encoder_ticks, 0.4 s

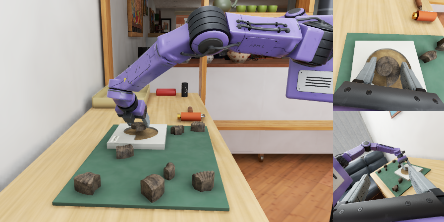R joints 139 59 26 104 47 -74 98, 487 -159 324, 1 100 -7, 98 -2 -18, 94. L joints 105 47 38 70 9 -59 96, 608 280 67, 19 -68 -71, -96 -27 0, 58. Torso joints 698. Camera 25 1075 371, 49 -84 -26, -86 -50 0
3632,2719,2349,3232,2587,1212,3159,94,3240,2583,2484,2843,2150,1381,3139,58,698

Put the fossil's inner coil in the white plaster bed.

3631,2719,2348,3232,2587,1211,3159,94,3225,2580,2487,2838,2154,1391,3125,48,698
